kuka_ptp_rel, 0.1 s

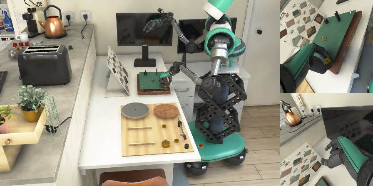R joints 42 16 -8 117 7 -91 79, 604 -199 382, 59 50 -64, 65 -76 1, 20, tips 14 23 124, 15 71 126, 7 44 74, -10 40 66, -22 39 59. L joints 10 51 -36 130 23 -63 32, 390 135 68, 2 0 -100, -91 40 -2, 17, tips 21 -31 123, 24 -63 125, 5 -63 125, -10 -41 57, -22 -42 51. Torso joints 265. Base. Camera 184 1952 1034, 19 -85 -49, -98 -21 -2

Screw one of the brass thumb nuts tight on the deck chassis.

R: GRIP(19.8)
L: PTP_REL {A1 1.04, A2 1.26, A3 -0.44, A4 -0.63, A5 3.63, A6 1.91, A7 -4.08}
L: GRIP(1.6)
L: SET_thumb({thumb_x -1.0, thumb_y 0.2, thumb_z -0.1})
L: SET_ring({ring_x 0.1, ring_y -1.0, ring_z -0.6})
